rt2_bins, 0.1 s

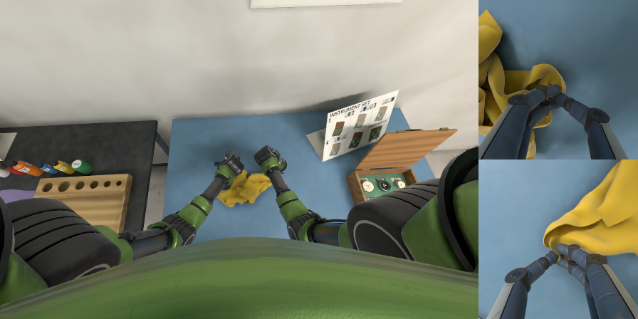R 417 -210 47, 0 -1 -100, 7 100 -1, 0, tips 0 -8 146, 12 5 147, -12 4 147. L 461 7 46, 0 -1 -100, 100 9 0, 0, tips 0 2 143, 12 -5 145, -12 -1 145. Base. Head -4 66. Camera 91 -5 998, 41 -3 -91, -7 -100 0

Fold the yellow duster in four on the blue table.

0 128 128 128 128 128 128 255 128 128 128 128 128 128 128 128 128 128 128 128 128 128 128 255 128 128 128 128 128 128 128 128 129 128 128 128 128 128
